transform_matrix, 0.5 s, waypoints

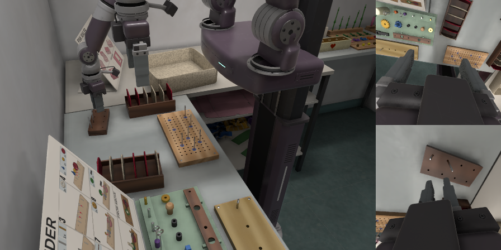R 536 -207 105, -1 -4 -100, 33 -94 3, 22. L 429 196 420, 0 0 -100, 0 -100 0, 94. Base. Camera 525 837 718, -26 -77 -58, -95 32 1
right matrix: 0.943 0.332 -0.006 0.536 0.332 -0.943 -0.036 -0.207 -0.018 0.032 -0.999 0.105; gripper: 0.022
left matrix: 1.000 0.000 0.001 0.429 0.000 -1.000 0.002 0.196 0.001 -0.002 -1.000 0.420; gripper: 0.094
base: 0.000 0.000 0.000

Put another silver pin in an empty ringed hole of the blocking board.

right matrix: 0.943 0.332 0.001 0.565 0.332 -0.942 -0.040 -0.226 -0.012 0.038 -0.999 0.104
left matrix: 1.000 0.000 0.001 0.429 0.000 -1.000 0.001 0.196 0.001 -0.001 -1.000 0.420
